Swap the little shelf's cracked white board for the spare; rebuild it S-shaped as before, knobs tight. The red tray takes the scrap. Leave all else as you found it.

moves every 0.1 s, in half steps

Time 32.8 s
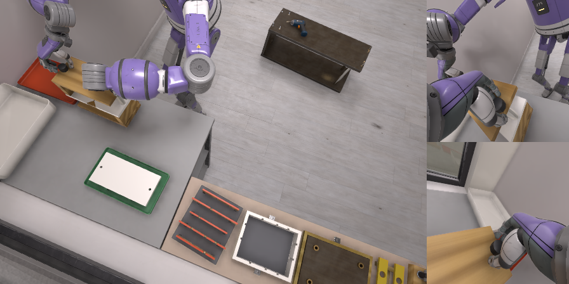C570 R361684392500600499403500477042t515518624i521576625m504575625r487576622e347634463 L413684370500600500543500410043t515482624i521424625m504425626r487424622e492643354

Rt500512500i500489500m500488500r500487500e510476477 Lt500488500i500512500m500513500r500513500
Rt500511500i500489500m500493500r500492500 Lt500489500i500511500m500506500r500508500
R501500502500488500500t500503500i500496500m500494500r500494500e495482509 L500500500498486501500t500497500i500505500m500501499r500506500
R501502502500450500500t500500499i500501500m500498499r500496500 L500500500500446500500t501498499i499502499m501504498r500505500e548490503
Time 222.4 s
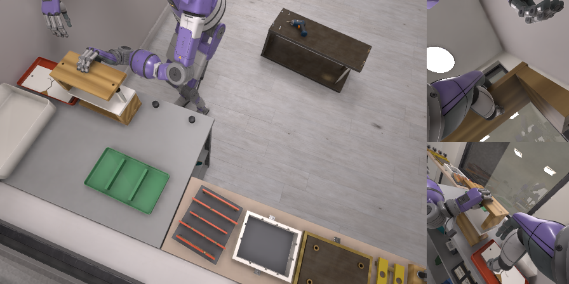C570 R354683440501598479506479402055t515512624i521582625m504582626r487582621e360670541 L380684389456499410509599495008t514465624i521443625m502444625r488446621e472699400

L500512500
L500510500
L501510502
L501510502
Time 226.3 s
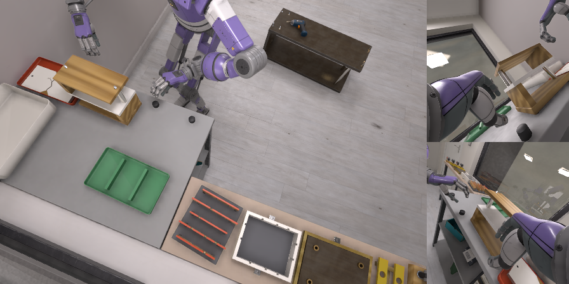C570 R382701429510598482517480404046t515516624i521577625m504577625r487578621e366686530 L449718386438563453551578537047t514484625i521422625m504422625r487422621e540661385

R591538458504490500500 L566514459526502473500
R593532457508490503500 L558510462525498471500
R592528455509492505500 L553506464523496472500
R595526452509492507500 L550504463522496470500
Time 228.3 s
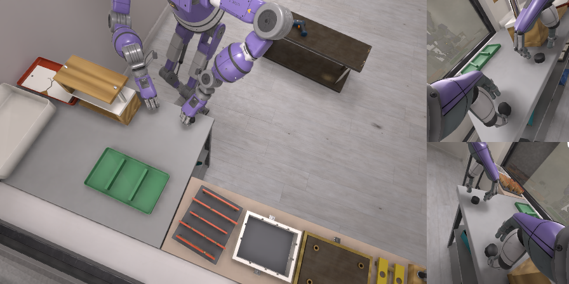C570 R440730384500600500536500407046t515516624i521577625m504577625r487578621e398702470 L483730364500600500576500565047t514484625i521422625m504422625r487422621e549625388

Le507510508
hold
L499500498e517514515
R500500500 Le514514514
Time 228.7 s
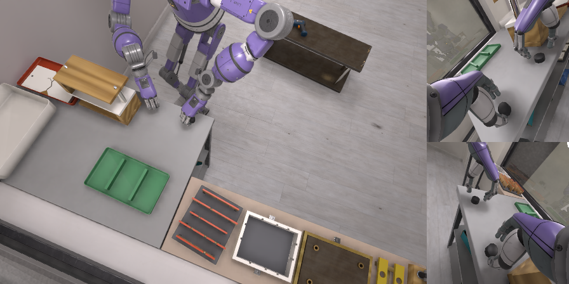C570 R440730384500600500535500407046t515516624i521577625m504577625r487578621e398702470 L483730364500600500576500565047t514484625i521422625m504422625r487422621e551627390

Le514514514
Le511516513
Le515516516
hold
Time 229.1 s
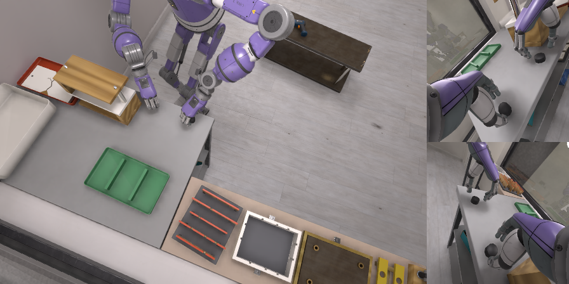C570 R440730384500600500535500407046t515516624i521577625m504577625r487578621e398702471 L483730364500600499576500565047t514484625i521422625m504422625r487422621e554630393

Le509516512
Le515516518
Le513520516
Le512514515
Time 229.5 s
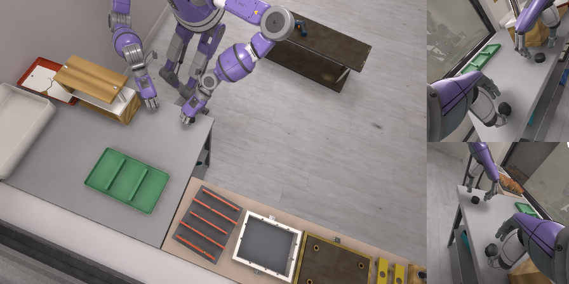C570 R440730384500600500535500407046t515516624i521577625m504577625r487578621e398702471 L483730364500600500576500565047t514484625i521422625m504422625r487422621e556633395

Le512514515
Le510522515
Le514522518
Re502500499 Le512524521
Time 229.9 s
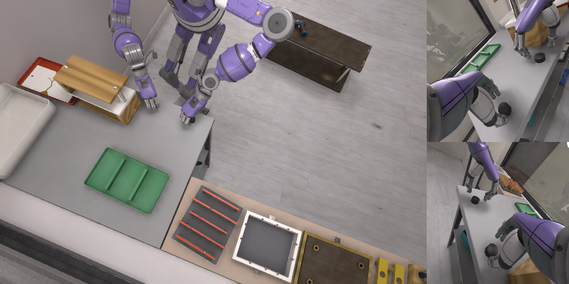C570 R440730384500600500535500407046t515516624i521577625m504577625r487578621e398702470 L483730364500600500576500565047t514484625i521422625m504422625r487422621e558637399

Re500500500 Le512526521
Le511526523
Le511534528
Le512536530
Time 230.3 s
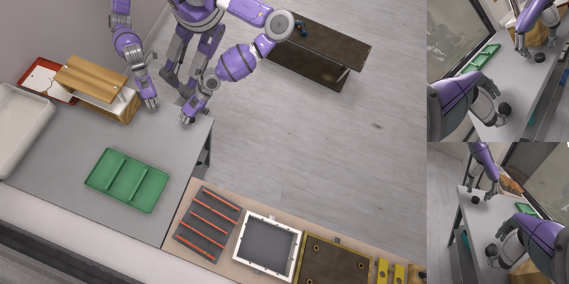C570 R440730384500600500535500407046t515516624i521577625m504577625r487578621e398702470 L483730364500600500576500565047t514484625i521422625m504422625r487422621e561643403

Le511540532
Le509544535
Le505538528
hold
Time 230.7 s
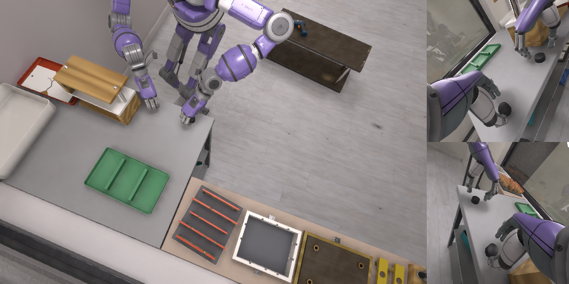C570 R440730384500600500535500407046t515516624i521577625m504577625r487578621e398702470 L483730364500600500576500565047t514484625i521422625m504422625r487422621e562651410

hold
hold
hold
R502514499t500504500i500497500m500496500r500496500 L501514502t501496499i500503500m500504500r500503500e495486483
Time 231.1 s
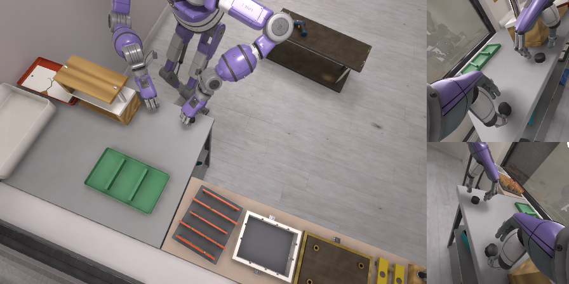C570 R440730384500600500535500407046t515516624i521577625m504577625r487578621e398702470 L483730364500600500576500565047t514484625i521422625m504422625r487422621e562652410

R502528499i500499500m500499500 L501528502t501494499i500501500m500501500r500504500e490470463
R502538499t500510499i500496500m500498500 L501536502t501488499i500504500m500502500e481462447
R500532500t500503500i500497500m500496500r500497500 L498532501t500496500i500503500m500504500r500503500e478468449
R501522502t500507500i500491500m500490500r500492500 L497522503t500493500i500509500m500510500r500507500e485482467
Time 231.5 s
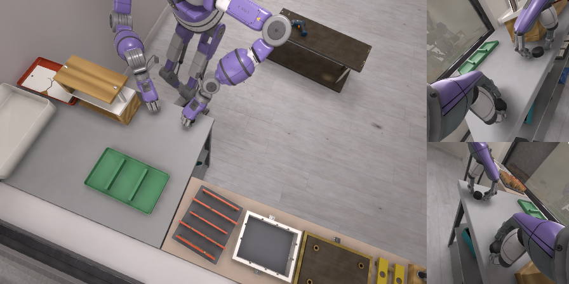C570 R440737384500600500535500406035t515523624i521573625m504573625r487573621e399703472 L482737365500600500576500565034t515475624i521427625m504426625r487427621e559645401

R500508500t500508501i500489500m500488500r500488500 Lt500493500i500511500m500512500r500511500e492492484
Rt500509500i500489500m500490500 Li500511500m500510500r500510500
Rt500502500i500499500m500500499r500497500 L500500500t500497499i500500499m500500499r500503500
R500502500t500509497i500499499m500499498 Lt501489497i500501499m500500498
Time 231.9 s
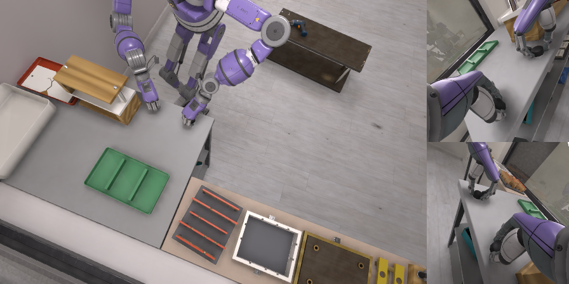C570 R440737384500600500535500406025t516526625i521566625m504566625r487563621e399703472 L482737365500600500576500565025t515473624i521434625m504433626r487436621e558644399

Rt501517494i500495497m501497497 Lt501484495i500503498m500502498
R500498500 L500496500t500490497i500504499m500503499
R500480500t500508498i500495499m501496499 L500480500t500491498i499507499m500507499r500502500
R500456504m500495499 L497462499m500507498e506476504
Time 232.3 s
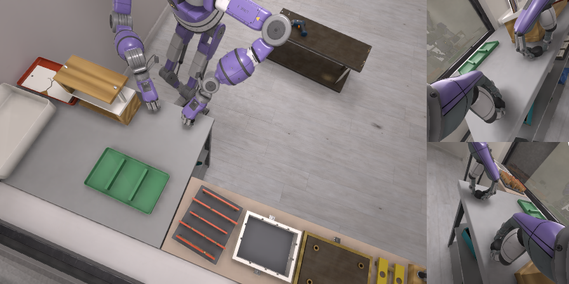C570 R440735384500600500535500406023t516530623i521567625m504568625r487564622e399703472 L482735365500600500576500565023t516470624i521433625m504432626r487436621e559644400

R499432524 L486442492t500491498m500507498e502466495
R495420547t500510497i499493498m500493498r500498500 L470428484t500488497i500507498m500507498r500502500
R489416565t501512497m500493498r500497500 L454420475
R480418568502498499500t501514496i500492498m500493498 L446420472
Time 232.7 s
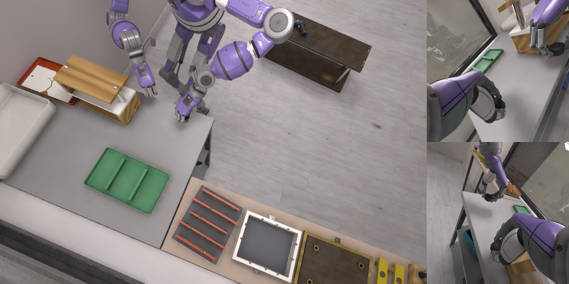C570 R439719394500600499536499407023t516529624i521566625m504567625r487562622e396702474 L476720361500600500576500565023t516471624i521434625m504433625r487438621e558638399

R465418563502494499500t501516495i500491498m500493498 L443420469
R448420555502490499500t501517495e424470504 L443422469
R432426546502486499500i499491498m501492498e391444502 L441422470
R418430538503484501500i499490497e394438509 L441422470
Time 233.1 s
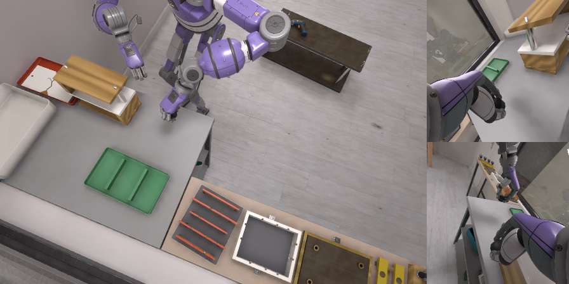C570 R428703405500600499543499410022t516529624i521566625m504567625r487561621e382697476 L464704355500600500576500565023t515471624i521434625m504433625r487438621e554638392

R411432531502482499500e416446520 L440420468501500502500
R412436528502482499500 L440424474
R410436527500480500500 L434426481
R409436525500482500500 L427430494500502500500
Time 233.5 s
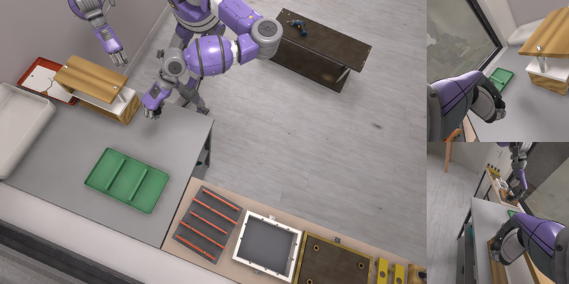C570 R413692410500600500553499415022t516529624i521566625m504567626r487561621e367686481 L453691351499600500576500565023t515471624i521434625m504433625r487438621e545636383

R403440516502484499500 L419438508500504500500
R403444506502486499500 L416448522500504500500
R401454487500488500500 L415460535500504500500
R401466472501492502500 L419470547500504500500e426478458
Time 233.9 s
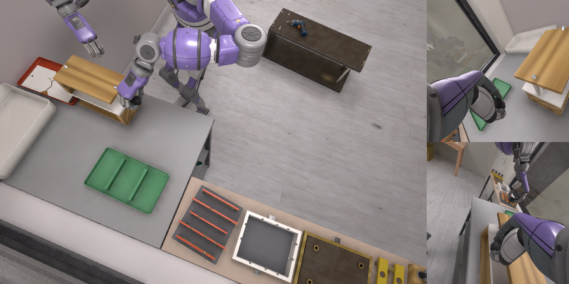C570 R390680411501600500562499421022t516529624i521566625m504567626r487561621e358677485 L434679356500600501578500563023t515471624i521434625m504433625r487438621e531633373

R401476457 L419478556500506500500e423476462
R402480446 L418484560501506502500m501506498
R405486443500500500500 L422488559503506501500t500485496
R412488446 L431488553503506501500t500483495i500508498m501507498
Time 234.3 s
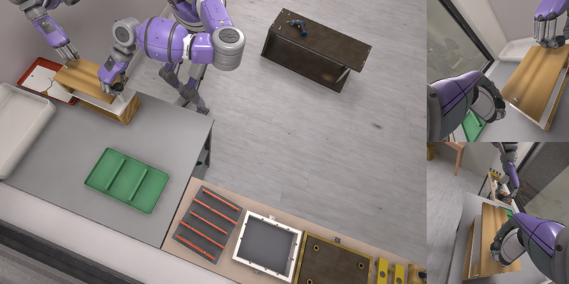C570 R373676402501600500563500422022t516529624i521566625m504567626r487561621e355669479 L420676367499600501580500560023t515471624i521434625m504433625r487438621e515629366

R432500458 L449500539t500481494i500509497m500508497
R454512471 L469514525t499488497i499506499m500506498
R479522485 L485522512t500488497m500507498
R493524494 L496522506
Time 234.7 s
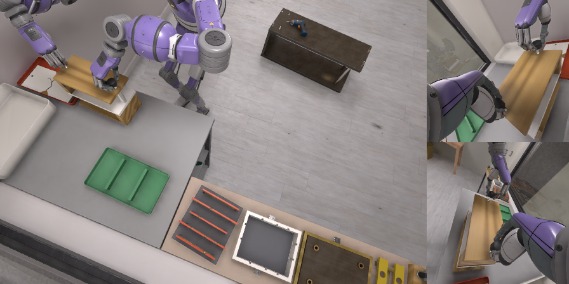C570 R362678396501600500563500422022t516529624i521566625m504567626r487561621e355665475 L412678373499600502581499559023t515471624i521434625m504432626r487438621e505629364

R500516500t500511497i500494498m500493497 L500514500
R500506500
hold
Ri500494499
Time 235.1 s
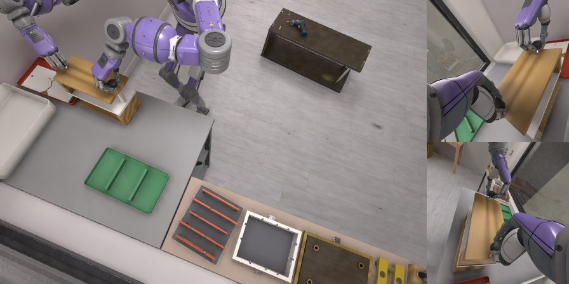C570 R362679395500600500563500422022t516528624i521565625m504566625r487561621e355667475 L412679373499600502581500559023t515471624i520434625m504432626r487438621e506630364

hold
hold
Re494490507
Re481472518
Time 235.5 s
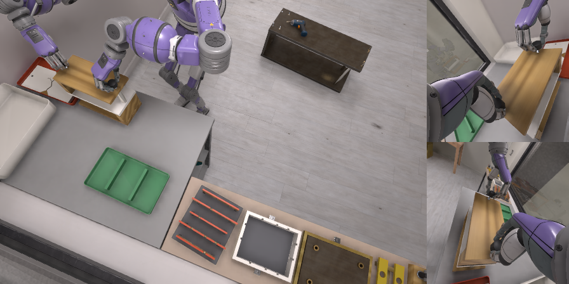C570 R362679395500600500563500422022t516529624i521565625m504566625r487561621e355666476 L412679373499600502581500559023t515471624i520434625m504432626r487438621e506630364

Re472456526
Re470450529
Rt500513497e472446526
Rt500512497m501494498e475444523
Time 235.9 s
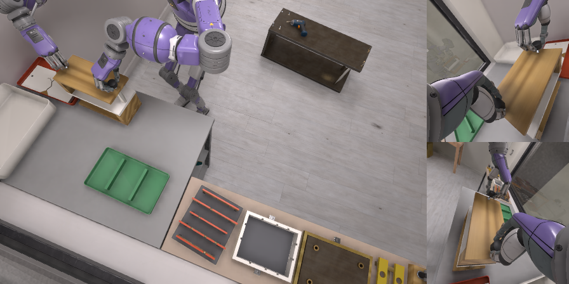C570 R362680395500600500563500422022t516528624i521565625m504566625r487561621e350656481 L412679373499600502581499559023t515471624i520434625m504432626r487438621e506630364

Re480446521
Re485446517
Re488444513
Re490444513
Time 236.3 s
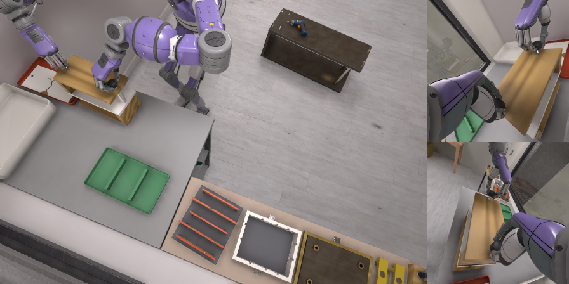C570 R362679395500600500563500422023t516528624i521565625m504566625r487561621e346645485 L412679373499600502581500559023t515471624i520434625m504432626r487438621e506630364

Re493446509
Re496450506
hold
hold
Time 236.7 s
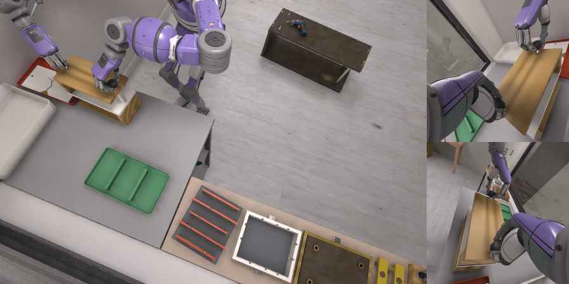C570 R362679395500600500563500422023t516528624i521565625m504566625r487561621e345636486 L412679373499600502581500559023t515471624i520434625m504432626r487438621e506630364

hold
hold
R500502500 L500502500
R499504503 L498506501
R499508503 L498510501
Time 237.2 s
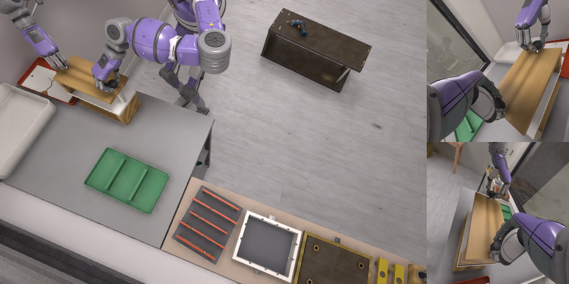C570 R362680396500600500563500422023t516528624i521565625m504566625r487561621e345636486 L412680373499600502581500559023t515471624i520434625m504432626r487438621e505630364

R498510501 L498512501
R500512500 L500512500
R500512500 L500512500
R500512500 L500512500
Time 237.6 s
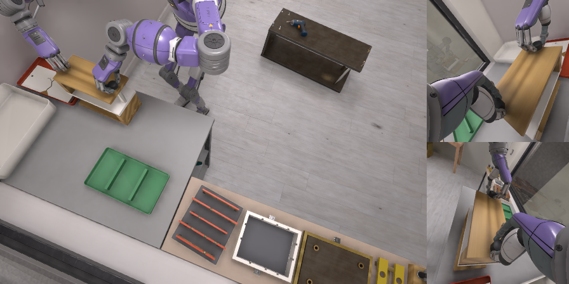C570 R362682396500600500563500422023t515528624i521565625m504567625r487561621e345637486 L412682373499600502581500559023t515471624i520434625m504433626r487438621e505631364

R500498500 L500500500t501486496i500507498m501508497
Rt502512497m500493498 Lt501485496
hold
hold
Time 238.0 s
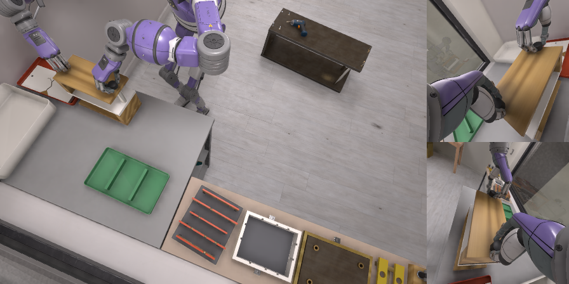C570 R362683396500600500563500422023t516528624i521565625m504567626r487561621e345637486 L412682373499600502581499559023t515471624i521435625m504433626r487438621e505631364

hold
hold
L500500500t500488496i500505498m500507497
R500496500 L502498499
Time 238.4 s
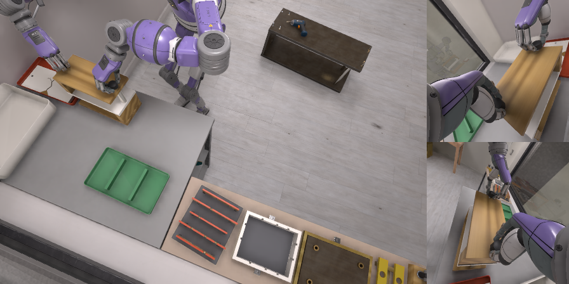C570 R362682396500600500563500422022t517528624i521565625m504566625r487561621e345637486 L412682373499600502581499559023t515471624i521434625m504433625r487438621e505631364

R500494500 L503496501
R500498500 L503500501
R501508502 L500508500
R501512502 L500512500
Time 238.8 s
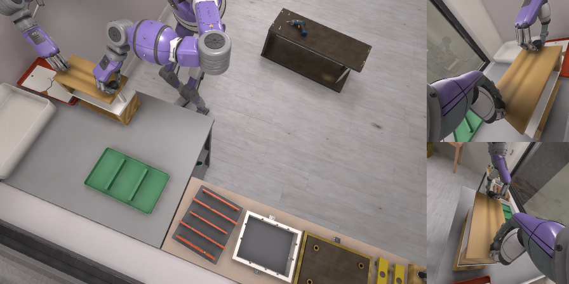C570 R362682396500600500563500422022t517528624i521565625m504566625r487561621e345637486 L412682373499600502581500559023t515471624i521434625m504433625r487438621e505631364

R500512500 L500512500
L500508500
R500502500 Lt500487497i499506499
Rt499512497 Lt501484496i499507499
Lt501482495i499508498m500508498
R500502500500506500500 L502502499500506500500i500509498
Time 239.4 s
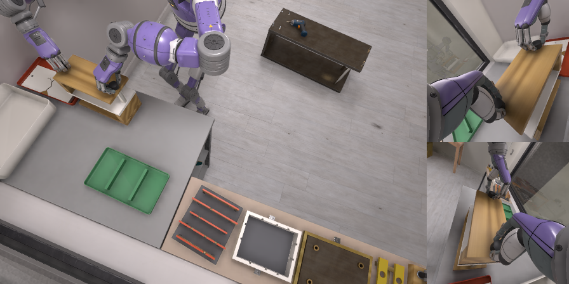C570 R362683396500600500563500422022t516528624i521565625m504566625r487561621e345638486 L412683373499600502581500559022t515471624i521435625m504433625r487438621e505632364

R499502498500538500500 L502504499500534500500t501482494
R499502498500572500500t500513496i499494498 L504504499500564500500
R499504496500592500500t500515496i499493498m501493497e492468535 L504504499501580502500
R499504496500594500500t501517495i499492498m501492497 L504504499501582502500
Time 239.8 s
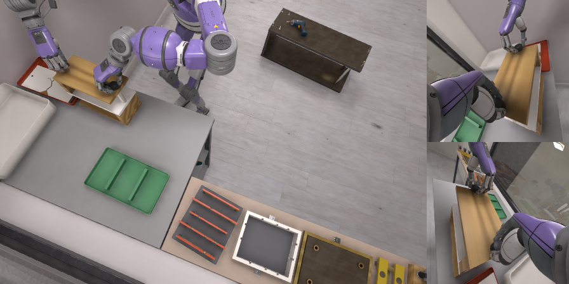C570 R362683396500600500526500403022t516529624i521565625m504566625r487561621e344634492 L413683373499600502597500526022t516470624i521434625m504433625r487438621e511633365

R499502496500596500500t500518495e500490500 L504504499501584502500
R497502497500600500500 L503504497501588502500
R496502495500604500500t500517495i499491497 L503504497501592502500e469510493
R494502496500602500500 L503504497499590503500t499483495m501509497
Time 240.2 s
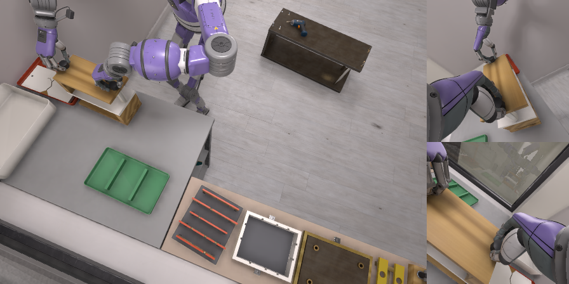C570 R362683395501600500460500409022t516529624i521565625m504566625r487561621e345632489 L413683373499600502594501467022t516470624i521434625m504433625r487438621e509634364

R492502497501604502500 L503504497499592503500
R493502498501604502500e529492420 L503504497500592500500
R491502499501602502500e537486414 L500504496500590500500
R492502501501604502500t499516495i500493498m500493498e541492417 L500504496500592500500t500485496m501509497
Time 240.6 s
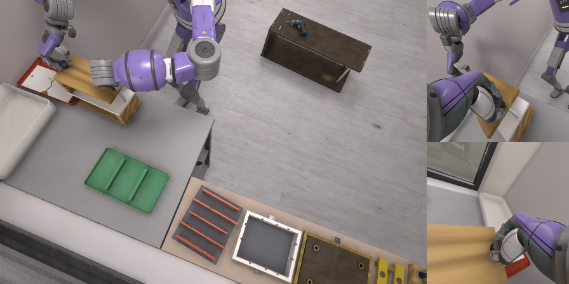C570 R362683394501600499409500458022t517528624i521564625m504565625r487561621e350631473 L414683372499600502556502417022t515470624i521434625m504432626r487438621e496637363

R492502501501574502500t500508498i500497499m500497499e532500440 L499504498499564498500t500493498i499504499m500504499
R494502502503534501500t500501500i500501500m500501500 L500504500498528494500t501500500i500499500m499500500
R496502501t501500500i500502500m500502500r500501500 L498502501496506495500t500501500m500499500r500499500
R501502502502496499500t500500499i500503500m500503500r500502500 L497502499497498497500t500501500i500498500m500498500r500498500
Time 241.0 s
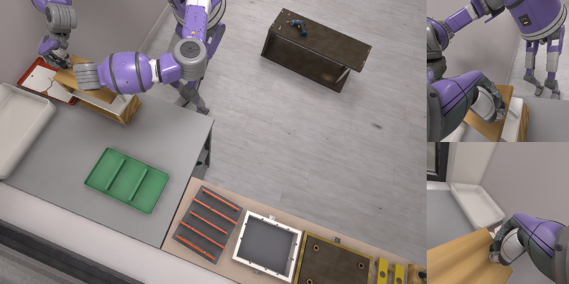C570 R361683395500600500400500490025t517525625i521565624m504566625r487561621e354631466 L414683372501600501531501405025t515471624i521433625m503431626r487438621e488637363

R503504501502464499500t500500499i500503500m500503500r500503500 L496502500497466499500t500502500i500498500m501497500r500497500
R503504501501422497500t499498499i500504500m500505500r500505500 L498502501497424499500t500503500i500496500m500496500r500495500e566492500
R503500503501396497500t498491500i500509501m500508500r500513500 L499500503497396499500t500510500i500491500m500492500r500488500
R504498505499386498500t497491500r500512500e462496594 L499498503498386501500i500491499m500495499r500489500
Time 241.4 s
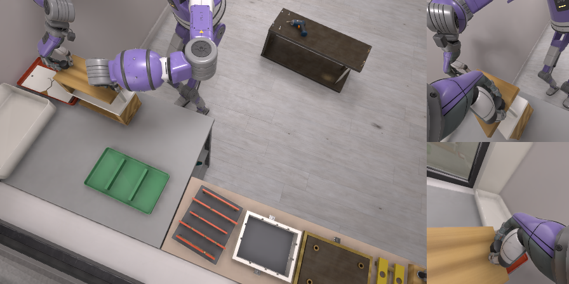C570 R362684395500600501414501448033t517522624i521570625m504571625r487567622e349631476 L413684372503600499568498427033t515475624i521428626m504426626r487432621e498636363

R503498503500390500500t498494500 L499498503498392501500i500494499
R501500502499398498500t499499500m500502500 L498498501499400503500i500499500r500497500
R501502502499404498500i500501500 L496500501499406503500i500502500
R501500502499406498500e491500538 L496498501500408500500e514480503
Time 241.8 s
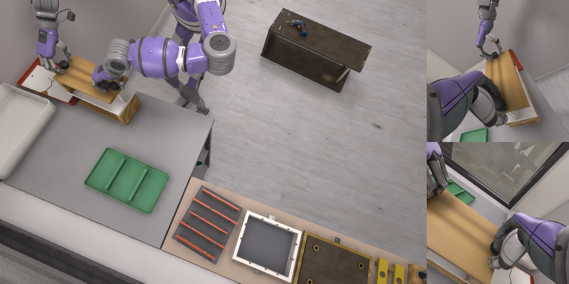C570 R362684395500600501470501405044t515517624i521575625m504576625r487576622e344632490 L413684372502600500600498490044t515482624i521423625m504424625r487424621e510632365

R501498502499408498500 L496498501500408500500e493494498
R498498501499408498500 L498500501498408501500
R497498499499408498500 L497500499498408501500
R498500501499406498500 L497500497497406499500
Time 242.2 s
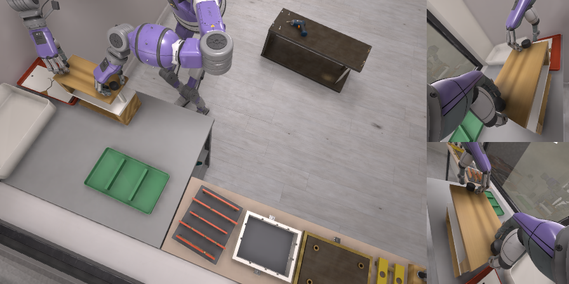C570 R362683396500600501534501406044t515517624i521576625m504576625r487576622e344634491 L413684373502600501585498552044t515482624i521424625m504423625r487424621e506632364

R498500501499398498500 L497500497497398499500
R500502500499402498500t500504500i500496500m500496500r500496500 L496500500498402501500t500497500i500503500m500503500r500504500e403488495
R500500500497440499500t500509500i500490500m500491500r500490500 L497500499497440503500t500491500i500508500m500509500r500509500
Rt500511500i500488500m500488500r500488500 Lt500489500i500511500m500511500r500512500
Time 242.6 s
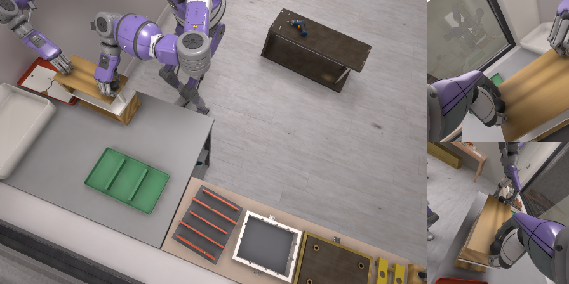C570 R362684396501600500581499441037t515521624i521572625m504573625r487573622e347640480 L412684372501600501541499591038t515480624i521427625m504426625r487428621e491630363

Rt500511500i500495500m500490500r500495500 Lt500489500i500511500m500511500r500507500
R502500499501516502500t500503500i500495500m500495500r500495500 L501500502500516500500t500498500i499500500m500499500r500502500
R499502498503556501500t501502499i500497499m500499499r500495500 L500502500502556499500t500494498i499501499m500498499
R502502499501592502500t501510497i499493498m500498498e481478566 L503502501502590499500t501487496i499504498m500499499e589502508
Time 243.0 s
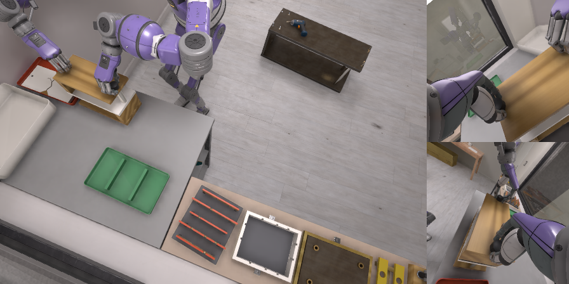C570 R362683396500600501571501430025t515526624i521566626m504566626r487564622e346639483 L412684372500600500554499584027t516474624i521433625m504432625r487434621e495631363

R502502499498600501500t502518495i499490497m500495498 L504500499501600502500t501485495i500506498m500502499
R502500499497596499500i499489497m500494498 L503498497501596502500t500486495i500507498
R501502497499594498500t502517495i500488497m500492498r500499500 L502500495501594502500t500487496m500503499
R501502497500592500500t502517495r500498500 L500498496501592502500t499485496i500510498m500506499r500503500
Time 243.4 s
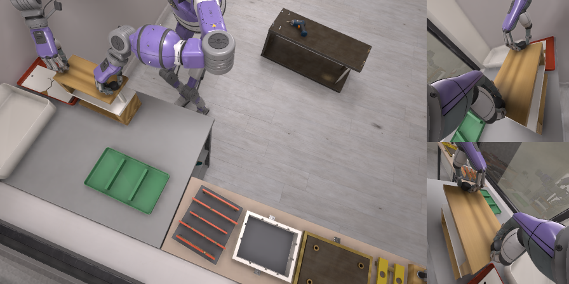C570 R362683396500600500511500401022t515529624i521565625m504567625r487561622e344633492 L413684373501600501595499531023t517470623i521433624m504432624r487434621e509632364

R499500498500592500500 L500498496501592502500
R499500498500592500500m501492497 L499498496501592502500e490504497
R499502496500592500500 L499498496501592502500t499484495i499511497m500506498r500502500e474516493
R499502496500600500500 L500500496501598502500
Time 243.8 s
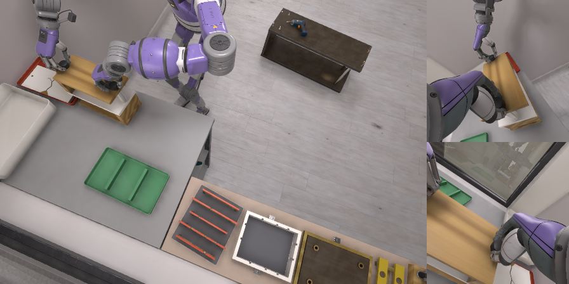C570 R362683395501600500449500414022t515528624i522564626m504566625r487559622e345631487 L413684372501600500595499468023t517471624i521434625m504433625r487437621e508633364

R499500496500608500500 L500500496501606502500
R497500497501612502500e537496408 L499498496500614500500
R497500499501614502500t501515496i499490497m500493498 L497498497500616500500t499486496i499510498m501505499
R499500498501584502500t501507498i499495499m500497499 L497498497500586500500t499493498i500504499m500502499
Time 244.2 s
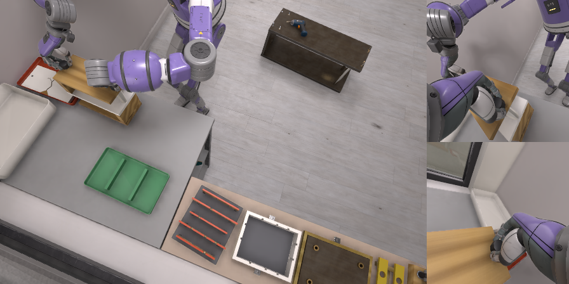C570 R362684395500600499407500464022t515528624i522564626m504566625r487559622e352631470 L413684372500600500555500416023t517470624i521434625m503433625r487438621e492638362

R500500500502538499500t500500499i500501500m500501500 Lt500501500i501500500m500499500
Rt501499500m500501500r500501500 Li500499500r500499500
R501502502502496499500t501499500i500502500m500502500r500502500 L498500501500496500500t499502500i500499500m500498500r500497500
R502502499500466500500t500498500i500502500m500502500r500504500e485492527 L498500501500466500500t499502500i499498500m500498500r500496500
